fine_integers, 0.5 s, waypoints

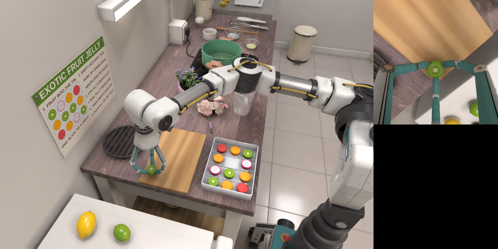R 654 173 43, 0 0 -100, -39 92 0, 34, tips 0 -23 199, 20 11 199, -20 12 199. Base. Camera 303 640 808, 30 -66 -69, -91 -41 0
65428,17319,4299,-6248,30772,24,3386,0,-2341,19913,2039,1130,19918,-1994,1201,19943,0,0,0

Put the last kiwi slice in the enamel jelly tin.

49545,6354,7232,-6256,30808,-30,1887,0,-1913,19801,1468,864,19743,-1410,837,19761,4,-1,1
